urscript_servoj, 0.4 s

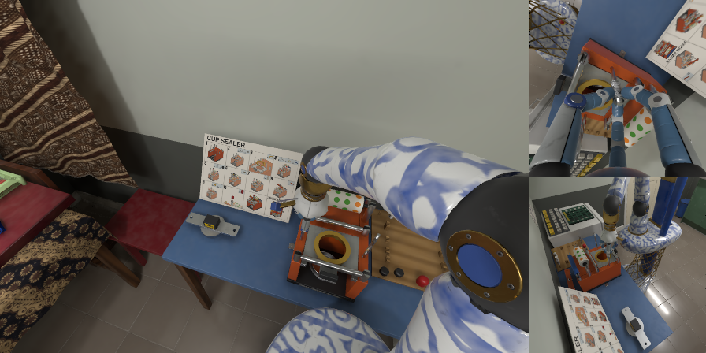R joints -21 8 9 122 -8 43 35, 405 177 1043, 16 1 -99, 99 2 16, 12, tips 0 -14 146, 13 7 146, -12 7 146. Torso joints 580. Base. Camera 16 176 1605, 66 21 -72, 31 -95 0
servoj([-0.3722, 0.1318, 0.1589, 2.1300, -0.1385, 0.7458, 0.6047])
rq_move(233)
set_thumb([0.000, -0.014, 0.146])
set_index([0.013, 0.007, 0.146])
set_middle([-0.012, 0.007, 0.146])
set_torso([0.580])
set_base([0.000, 0.000, 0.0000])

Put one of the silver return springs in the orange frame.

servoj([-0.3968, 0.2475, 0.1380, 2.2112, -0.2104, 0.5458, 0.6817])
rq_move(254)
set_thumb([0.000, -0.001, 0.140])
set_index([-0.004, -0.002, 0.136])
set_middle([0.003, 0.001, 0.138])
set_base([0.000, 0.000, 0.0003])
